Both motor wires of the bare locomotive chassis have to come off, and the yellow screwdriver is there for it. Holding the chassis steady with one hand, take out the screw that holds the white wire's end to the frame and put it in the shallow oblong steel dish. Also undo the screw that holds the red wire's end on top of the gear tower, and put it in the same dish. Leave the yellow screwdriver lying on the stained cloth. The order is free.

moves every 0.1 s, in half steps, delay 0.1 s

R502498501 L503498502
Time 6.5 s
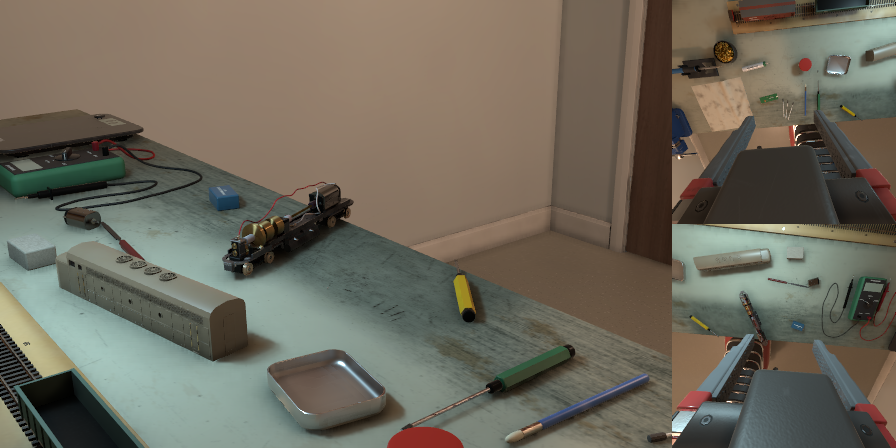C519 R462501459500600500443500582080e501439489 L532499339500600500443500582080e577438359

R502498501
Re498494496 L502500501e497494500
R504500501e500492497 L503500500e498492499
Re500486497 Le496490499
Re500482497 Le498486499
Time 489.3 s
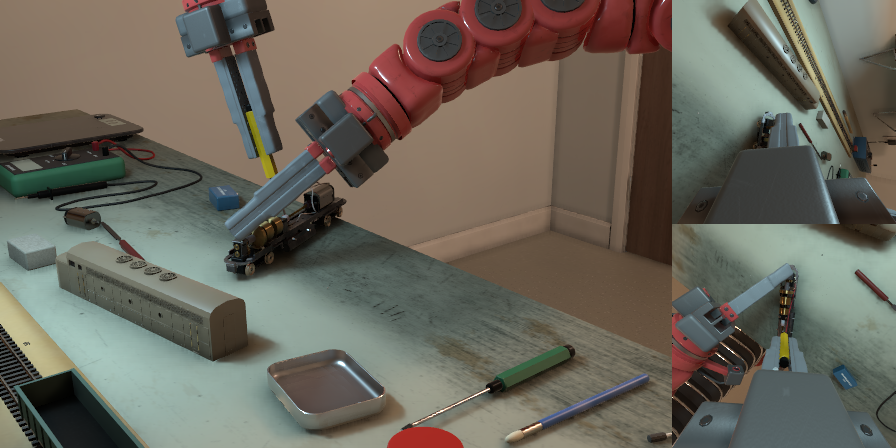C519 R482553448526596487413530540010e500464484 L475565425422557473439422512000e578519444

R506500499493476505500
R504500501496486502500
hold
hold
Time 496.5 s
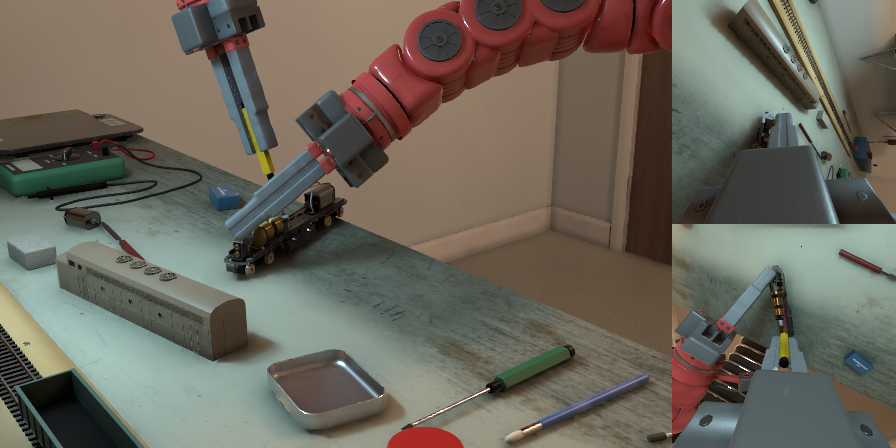C519 R481552449528595486436530571010e499466485 L475565425422557473439422512000e578519444

R501496498540634481500
R502498497539634480500
R502498497539634480500
R504496498540634481500
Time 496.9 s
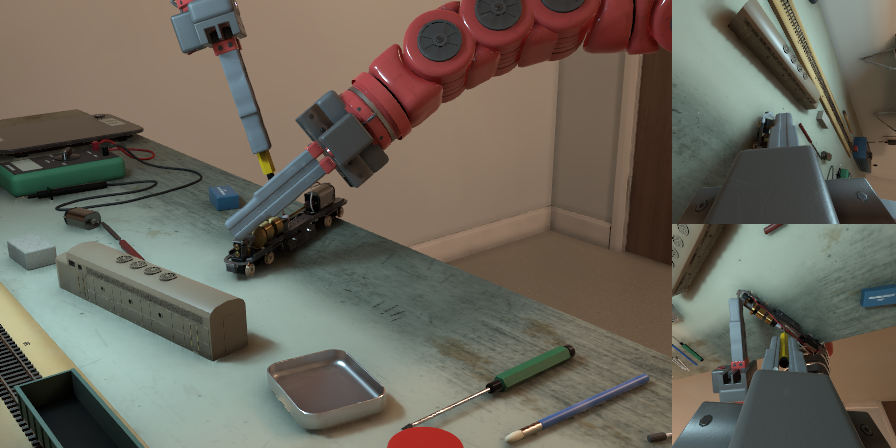C519 R481552449528595486506513599010e498463484 L475565425422557473439422512000e578519444

R501496498540636481500
R503496500540636481500
R500496500540634481500
R501496498539628482500
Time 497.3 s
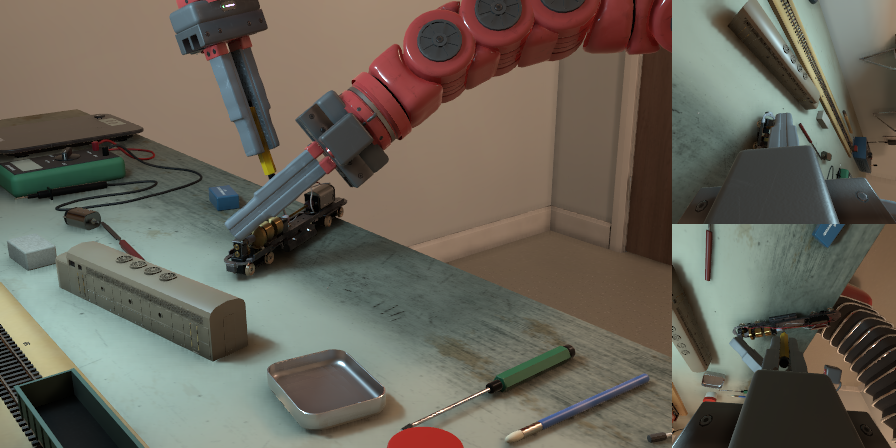C519 R481552449528595486573488567010e496457481 L475565425422557473439422512000e578519444

R503496500528592487500
R504496498
hold
R503496500
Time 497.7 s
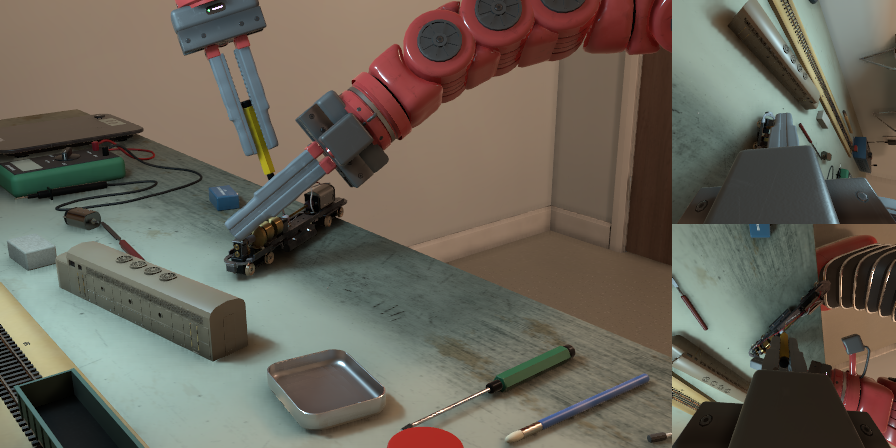C519 R481552449528595486594475523010e493451476 L475565425422557473439422512000e578519444

R502498501500502500500
hold
R504498501
R506500499
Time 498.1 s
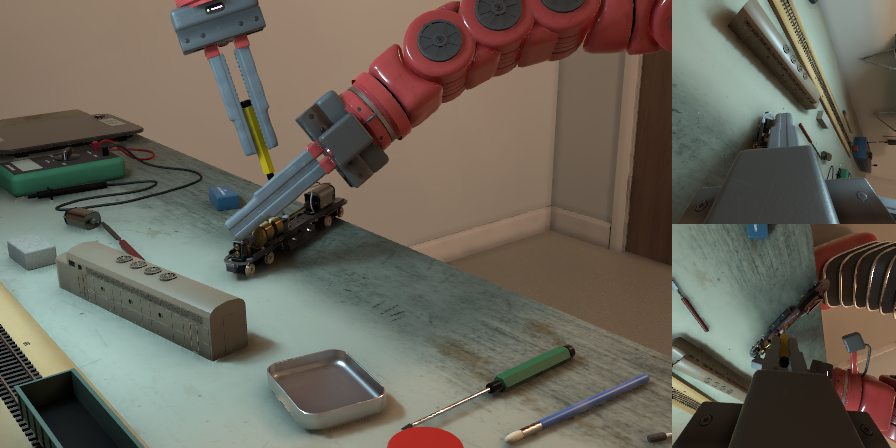C519 R481552449528595486594475521010e493451475 L475565425422557473439422512000e578519444

R506502499
hold
hold
hold
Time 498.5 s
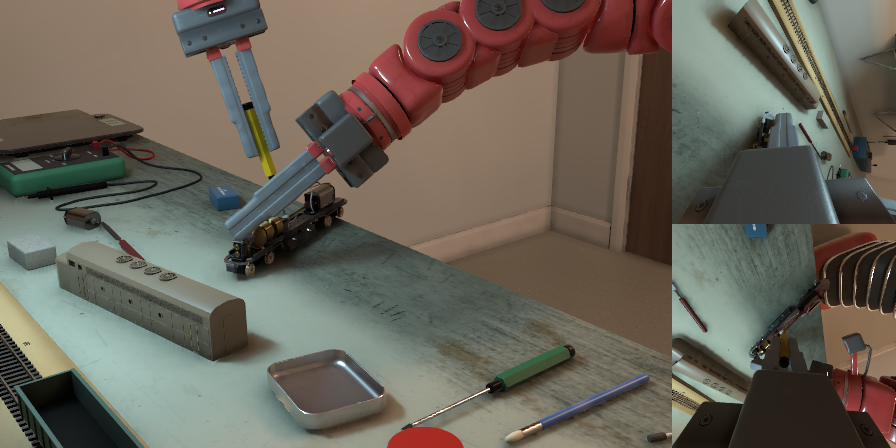C519 R482553449528595486594475521010e493452475 L475565425422557473439422512000e578519444

hold
R506498499
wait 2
R504500498
hold
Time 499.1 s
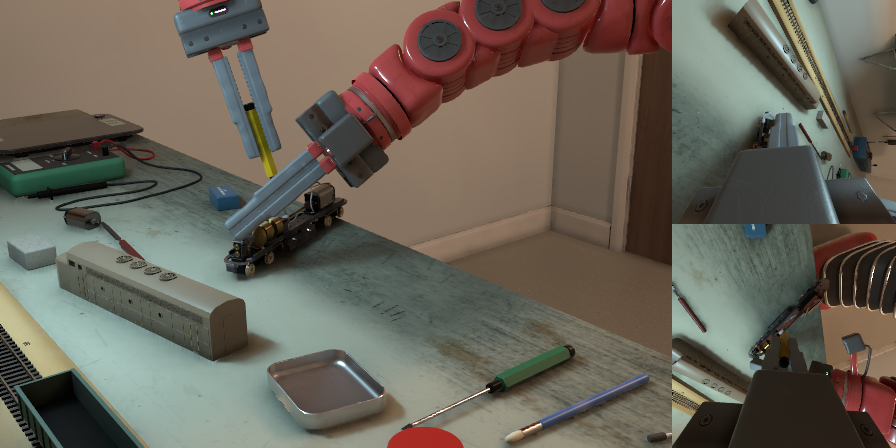C519 R482553449528595486595475521010e493451475 L475565425422557473439422512000e578519444

R503500500
R503500500
hold
hold
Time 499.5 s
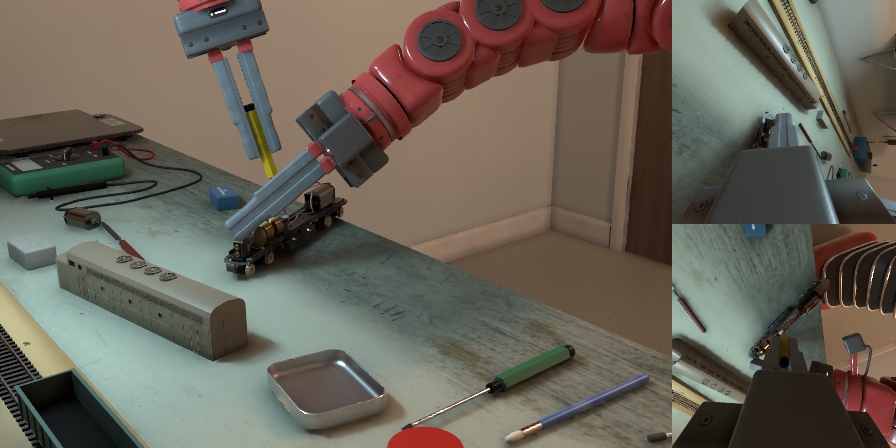C519 R482553449528595486594475521010e493452475 L475565425422557473439422512000e578519444

hold
hold
hold
hold
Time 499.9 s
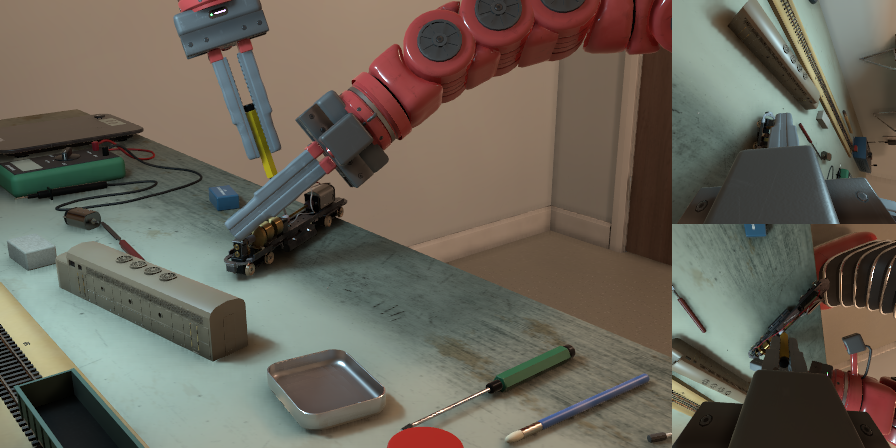C519 R482553449528595485594475521010e493452475 L475565425422557473439422512000e578519444

hold
hold
hold
hold
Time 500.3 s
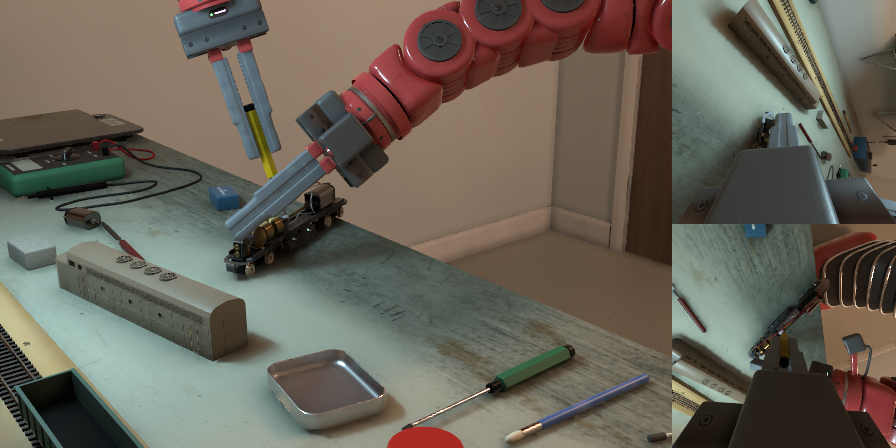C519 R482553449528595485594475521010e493452475 L475565425422557473439422512000e578519444

hold
hold
hold
hold
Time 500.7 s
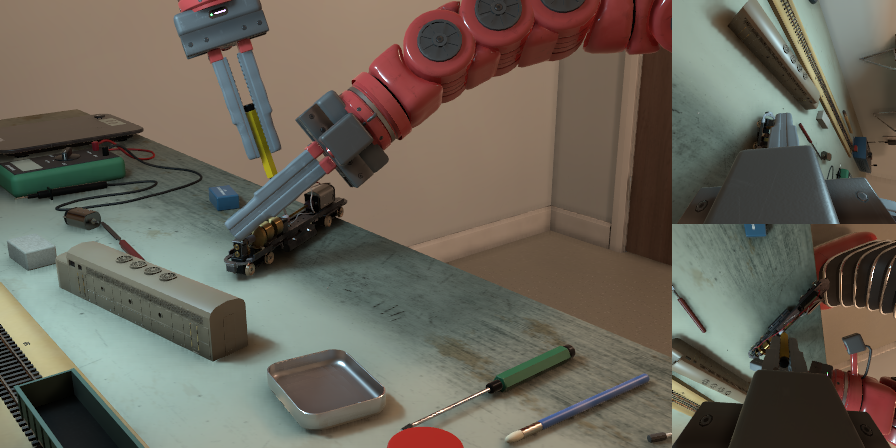C519 R482553449528595486594475521010e493452475 L475565425422557473439422512000e578519444

hold
hold
hold
hold
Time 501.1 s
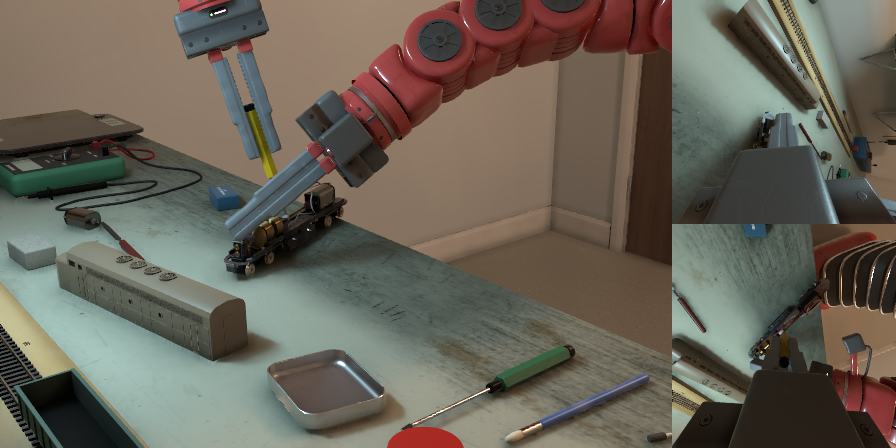C519 R482553449528595486594475521010e493452475 L475565425422557473439422512000e578519444

hold
hold
hold
hold
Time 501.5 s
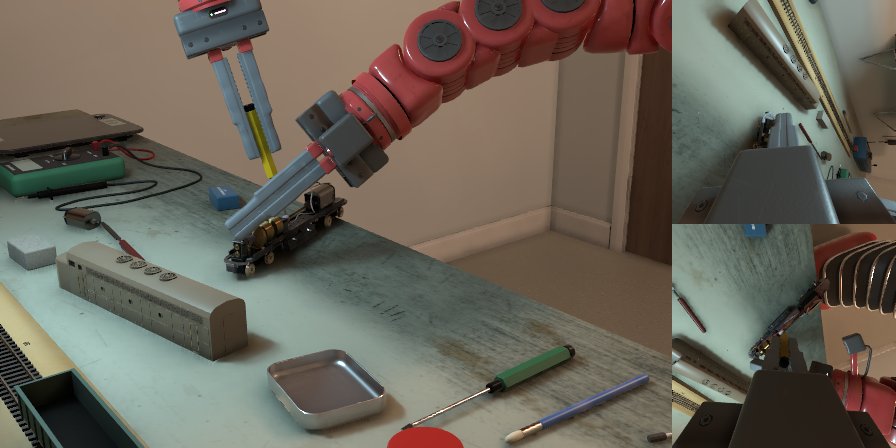C519 R482553449528595486594475521010e493452475 L475565425422557473439422512000e578519444

hold
hold
hold
hold
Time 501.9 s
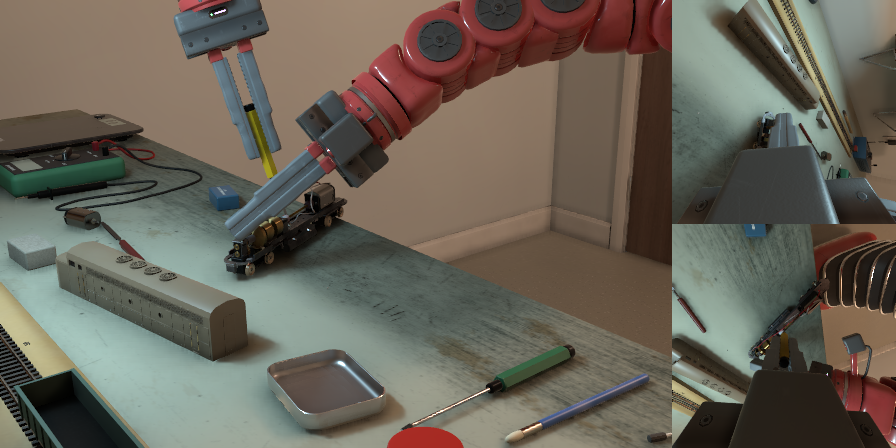C519 R482553449528595486594475521010e493452475 L475565425422557473439422512000e578519444

hold
R504500498498488503500
R504500498493476505500
R504500498491468505500
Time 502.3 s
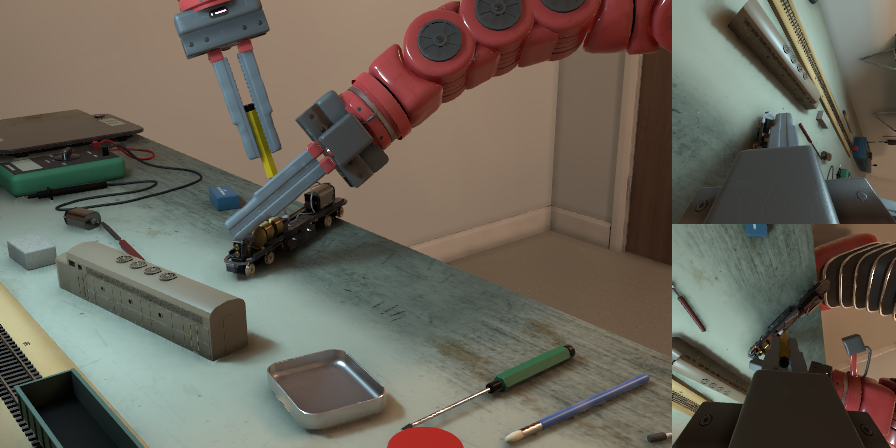C519 R482553449528595486594476524010e493452475 L475565425422557473439422512000e578519444

R502500497491464505500e506518512
R504500498489462507500
R501500498488462506500
R504500498488462506500
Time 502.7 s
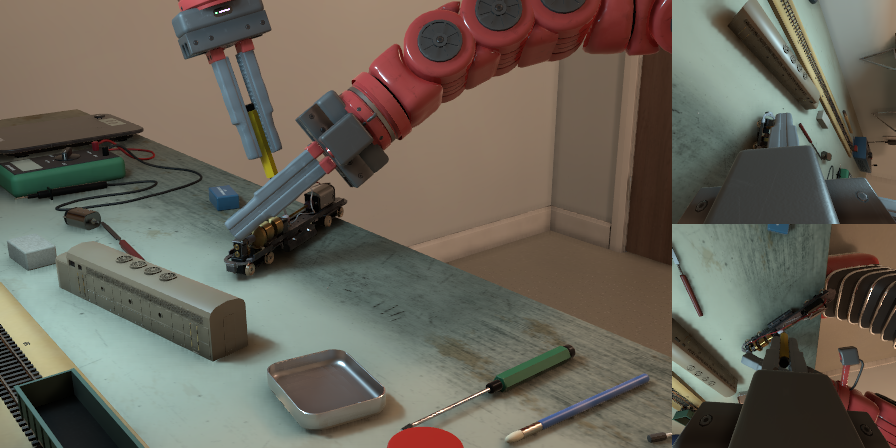C519 R482553449528595486588480544010e494453477 L475565425422557473439422512000e578519444

R504500498488462506500
R504500498488462506500
R504498498489464507500
R504500498492474504500
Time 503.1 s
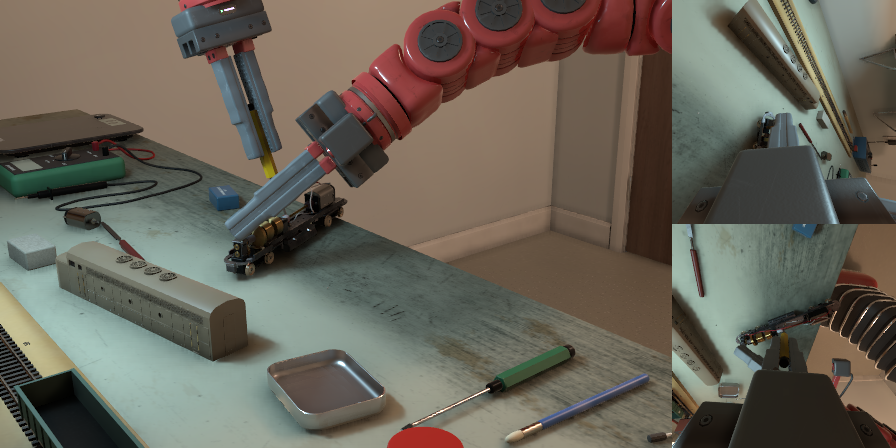C519 R482553449528595486577486562010e495455478 L475565425422557473439422512000e578519444

hold
hold
hold
hold
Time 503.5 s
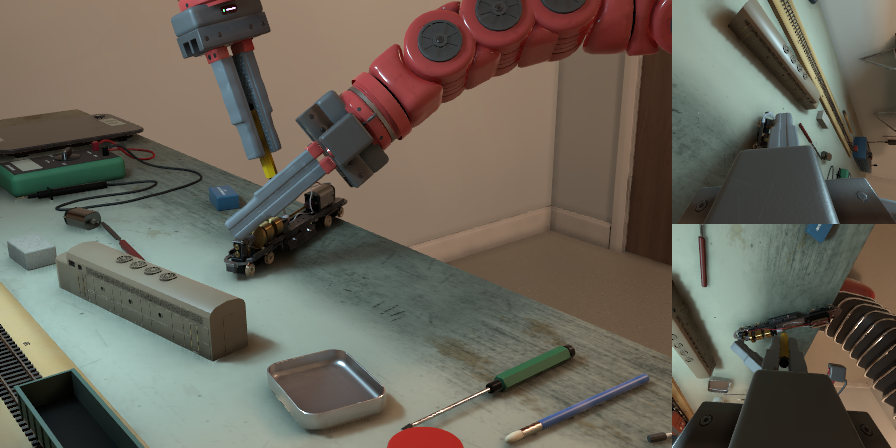C519 R482553449528595486572489569010e495456479 L475565425422557473439422512000e578519444

hold
hold
hold
hold
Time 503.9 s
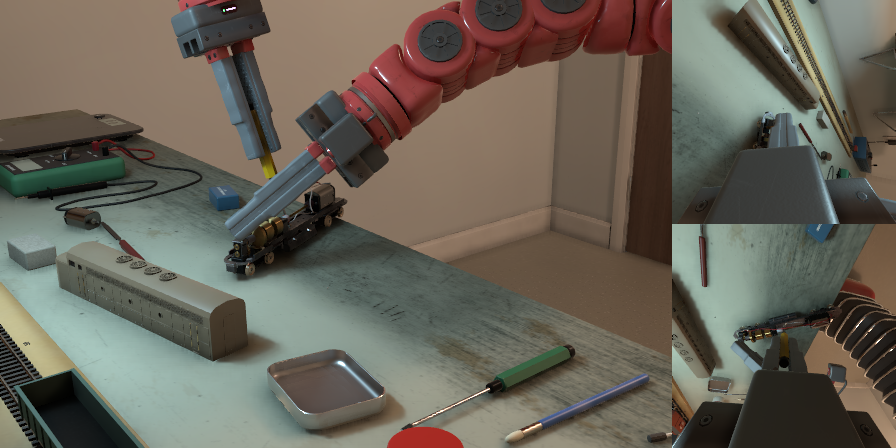C519 R482553449528595486572489569010e495456480 L475565425422557473439422512000e578519444

R504500498496484502500
R506498499491470505500
R504500501488458506500
R506498499487452507500
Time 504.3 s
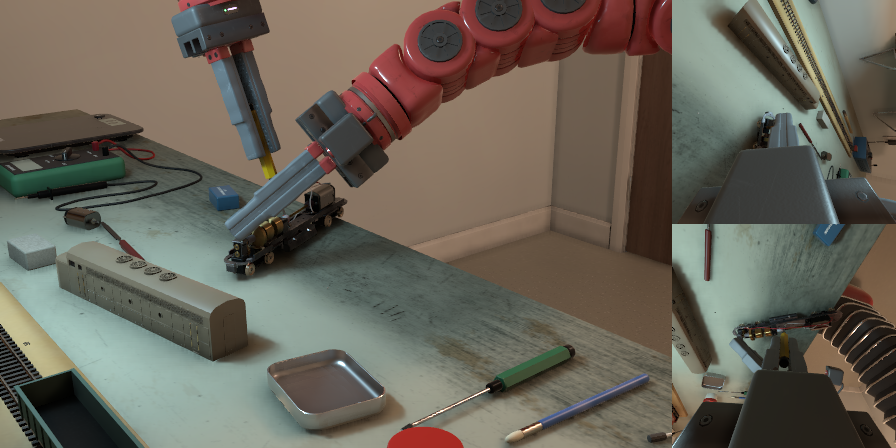C519 R482553448528595486565492576010e496457480 L475565425422557473439422512000e578519444

R504498501487450507500
R503500500487450507500
R503500500485450506500
R503500500485452506500
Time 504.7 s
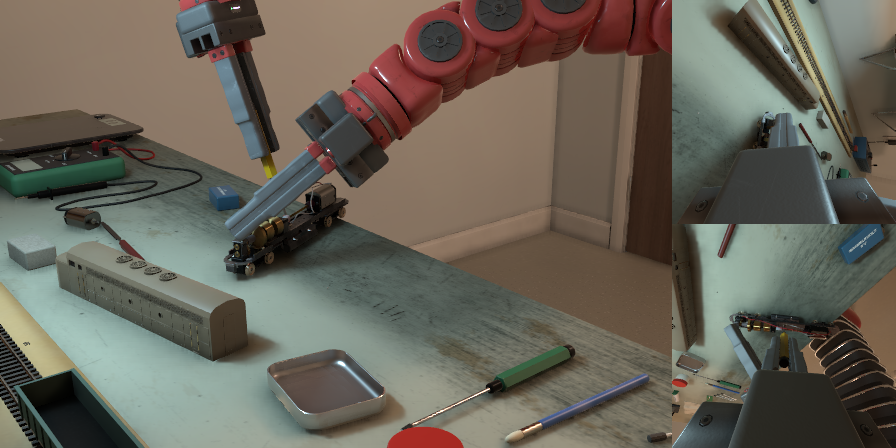C519 R482553448528595486542501591010e497459482 L475565425422557473439422512000e579519444

R503500502484452508500
R503500500485452509500
R504500501485452509500
R503500500487454507500
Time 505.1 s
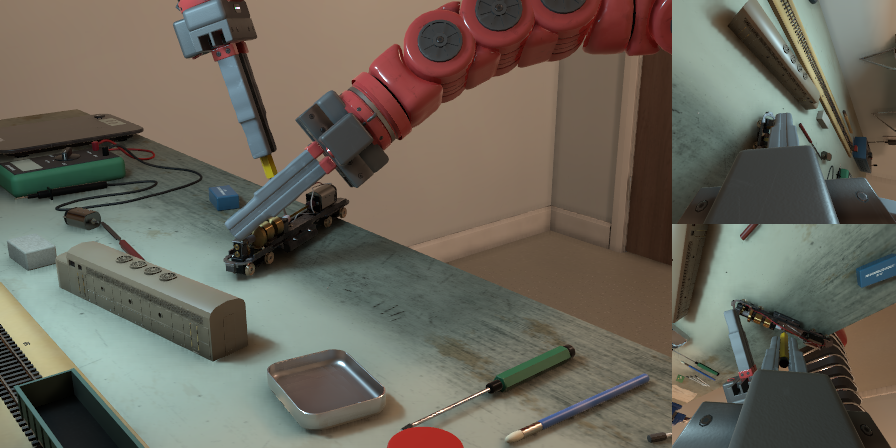C519 R482553449528595486516510598010e498462483 L475565425422557473439422512000e578519444

R504498498491466505500
hold
hold
hold
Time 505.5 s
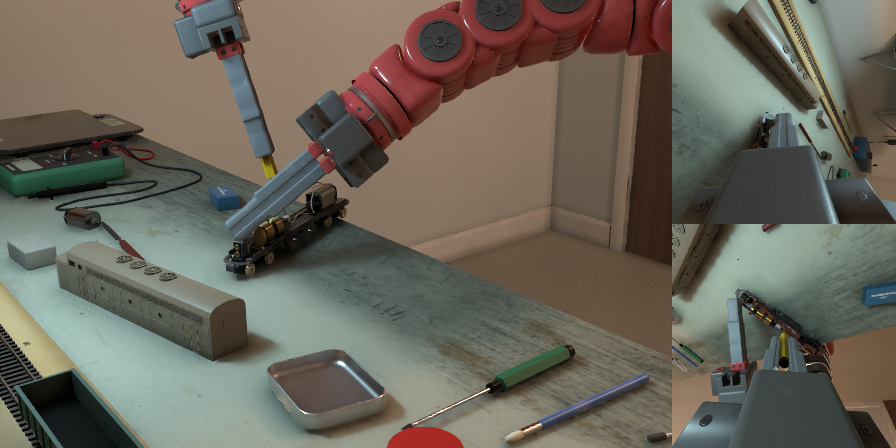C519 R482553449528595486498515599010e498464484 L475565425422557473439422512000e578519444

hold
hold
hold
hold
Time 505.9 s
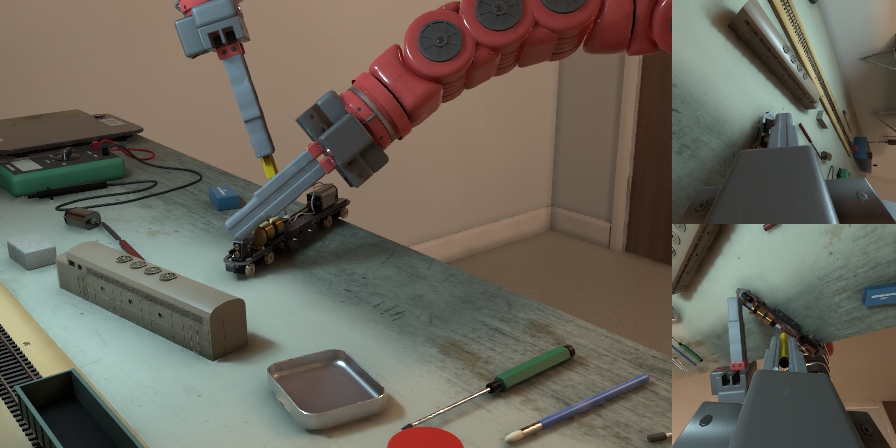C519 R482553449528595486497515599010e498464484 L475565425422557473439422512000e578519444

hold
R503498500495484503500
R503498500491470505500
R503498500487458507500
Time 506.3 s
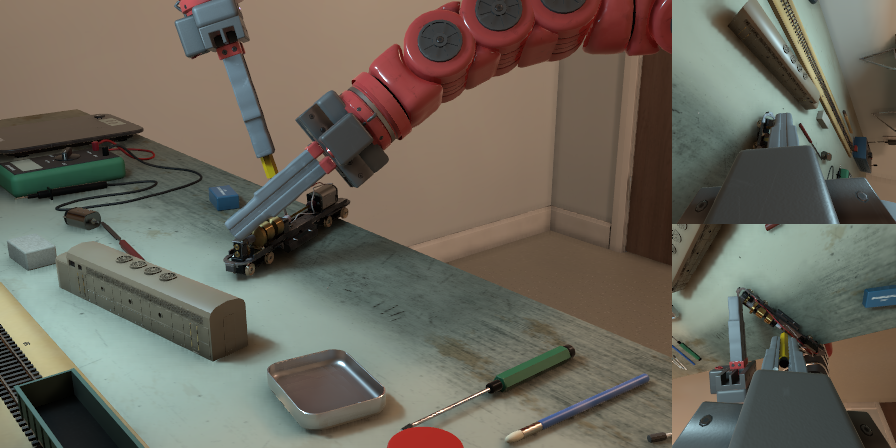C519 R482553449528595486493517598010e499464484 L475565425422557473439422512000e578519444

R503498500487454507500
R503498500487452507500
R502500501485450506500
R502500501485450506500
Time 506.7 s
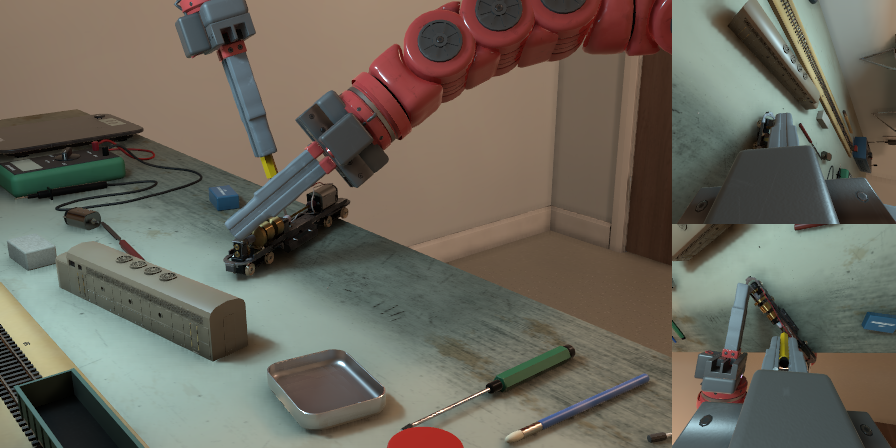C519 R482553449528595486464524590010e499466484 L475565425422557473439422512000e578519444

R503500500485452506500
R504498498485452509500
R504498498485452509500
R503498500485452509500
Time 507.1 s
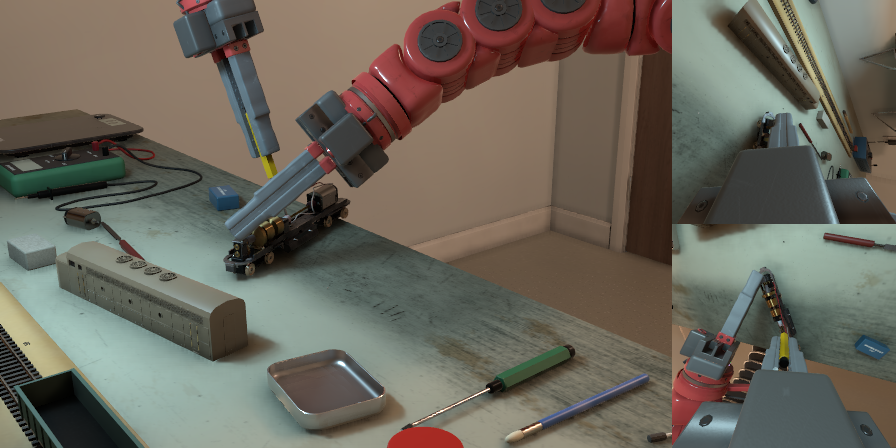C519 R482553449528595486443529577010e500467485 L475565425422557473439422512000e578519444

R503500500487454507500
R501500498491466505500
hold
hold
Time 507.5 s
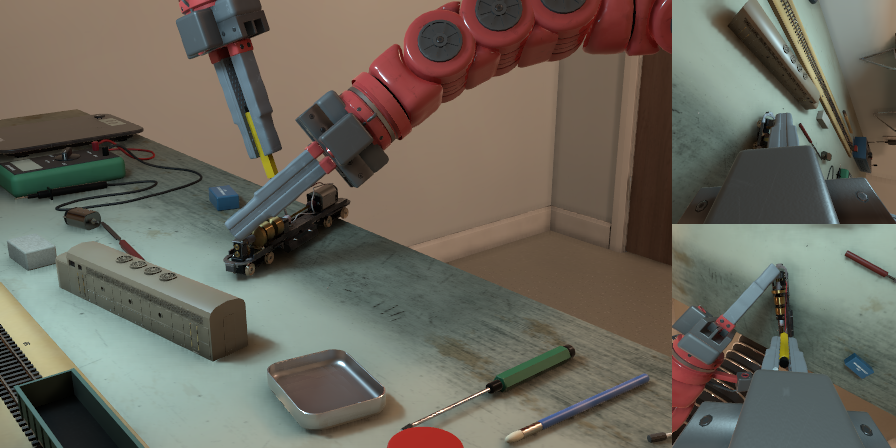C519 R482553449528595486426531559010e500468485 L475565425422557473439422512000e578519444

hold
hold
hold
hold
hold
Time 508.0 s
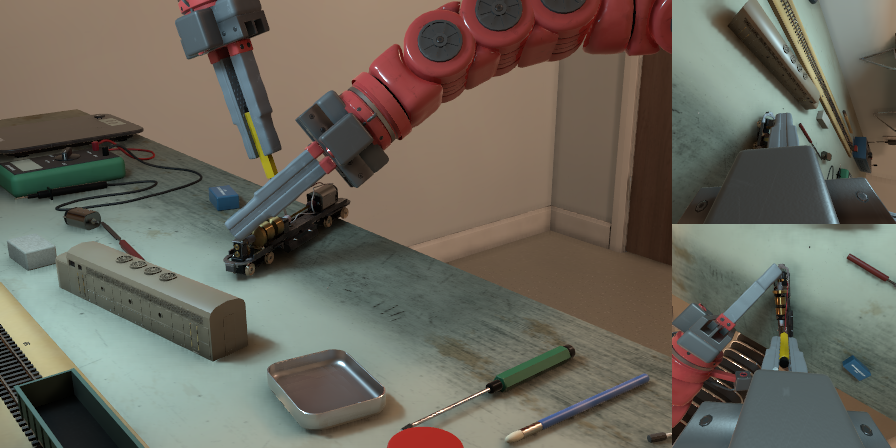C519 R482553449528595486425531558010e500468484 L475565425422557473439422512000e578519444

hold
R504498501495486503500
R504498501491470505500
R504498501487458507500
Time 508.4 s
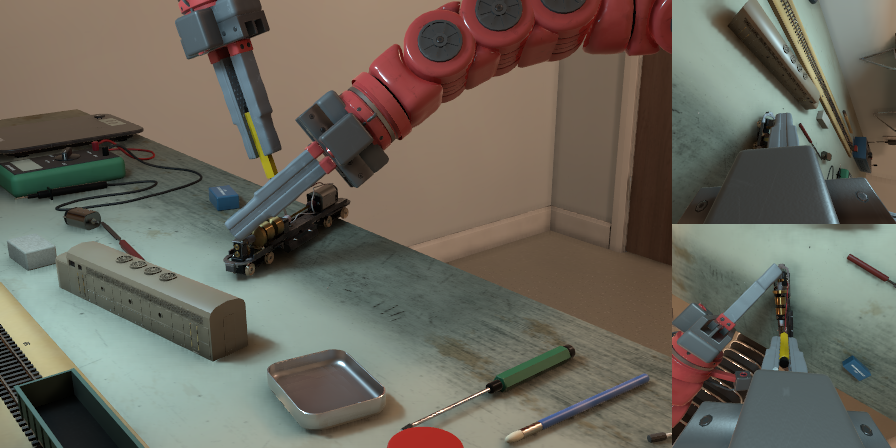C519 R482553449528595486424531556010e500468485 L475565425422557473439422512000e578519444

R503498500487452507500
R503498500487452507500
R503498500487452507500
R504498498487452507500
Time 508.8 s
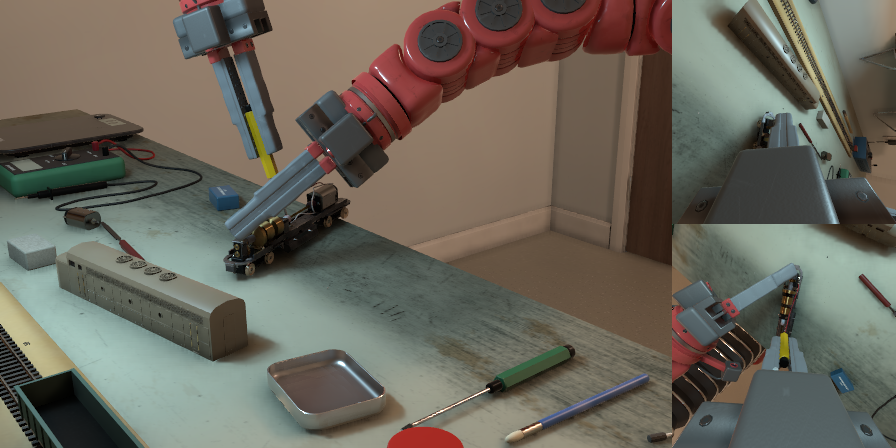C519 R482553449528595486411531533010e500468485 L475565425422557473439422512000e578519444

R504498498487452507500
R504498498487450507500
R503500500484450508500
R503500500484452508500
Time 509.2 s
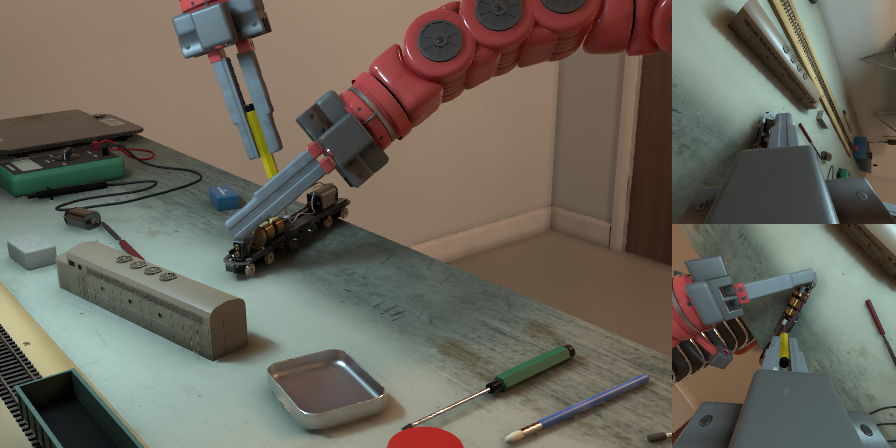C519 R482553449528595486405529505010e501468485 L475565425422557473439422512000e578519444

R501500498487454507500
R501500498491468505500
R501498498495482503500
hold
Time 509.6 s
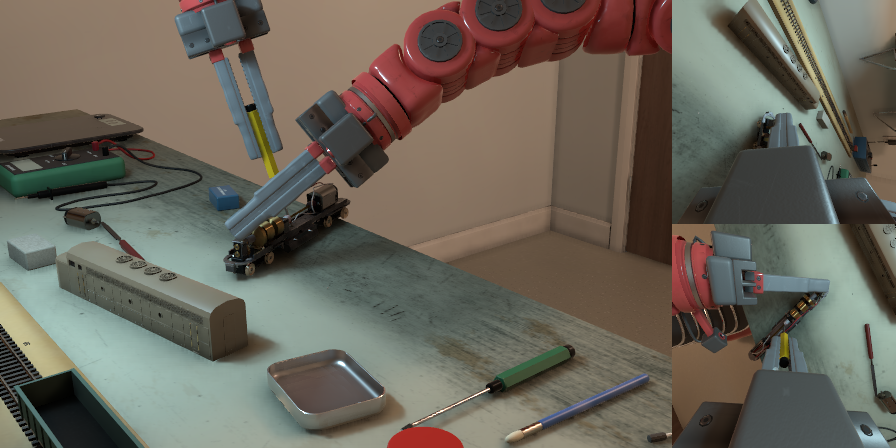C519 R482553449529595486406525479010e501469484 L475565425422557473439422512000e578519444

hold
hold
hold
hold
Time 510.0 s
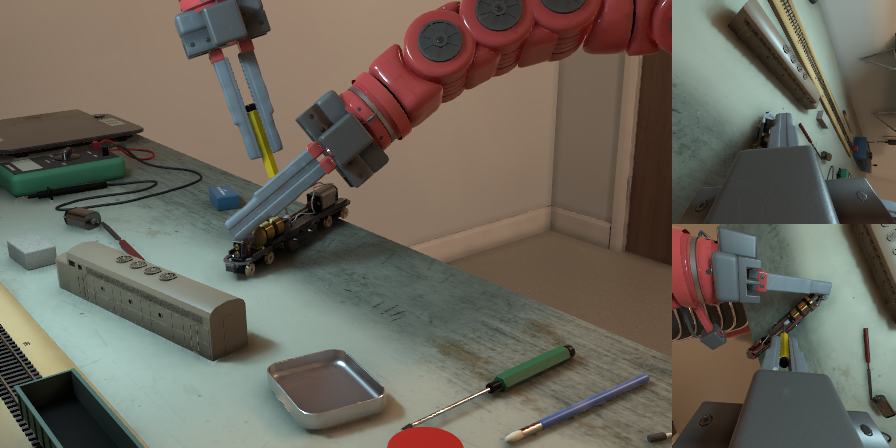C519 R482553449529595486406525476010e501469485 L475565425422557473439422512000e578519444

hold
R501500498
hold
hold
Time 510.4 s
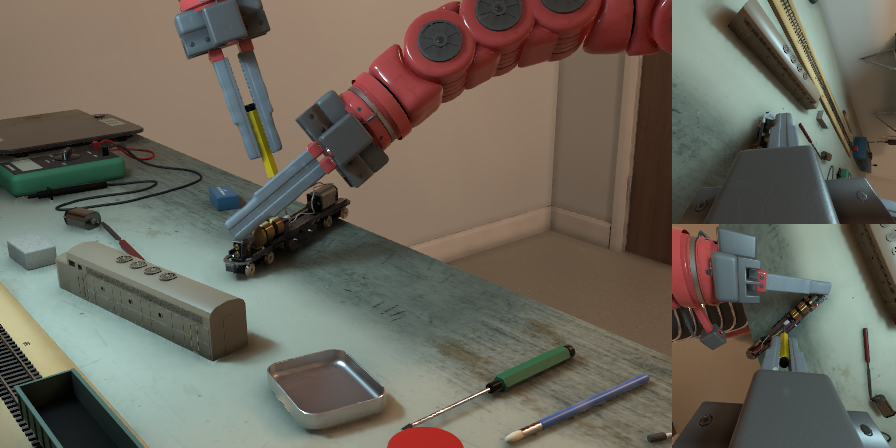C519 R482553449529595486406525476010e501469485 L475565425422557473439422512000e578519444

hold
hold
hold
hold
